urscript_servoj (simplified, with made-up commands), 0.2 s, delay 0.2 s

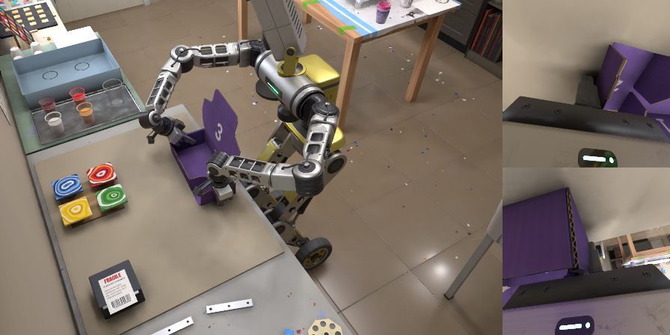R joints 94 21 -110 69 -49 102 47, 402 -118 43, -67 3 -74, -4 -100 0, 9. L joints 98 50 -107 107 -85 75 52, 429 200 23, -1 -9 -100, -4 -100 9, 0. Torso joints 313. Base. Camera 783 1089 1196, -32 -61 -72, -88 47 0
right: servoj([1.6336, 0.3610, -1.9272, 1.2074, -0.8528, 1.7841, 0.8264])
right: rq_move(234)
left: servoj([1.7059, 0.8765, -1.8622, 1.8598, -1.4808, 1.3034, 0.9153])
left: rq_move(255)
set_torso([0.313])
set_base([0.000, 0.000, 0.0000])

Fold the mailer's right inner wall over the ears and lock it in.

right: servoj([1.6318, 0.3590, -1.9261, 1.2031, -0.8523, 1.7831, 0.8235])
right: rq_move(255)
left: servoj([1.7203, 0.7993, -1.8784, 1.8647, -1.5289, 1.3511, 1.0066])
left: rq_move(254)
set_base([0.000, 0.000, 0.0004])
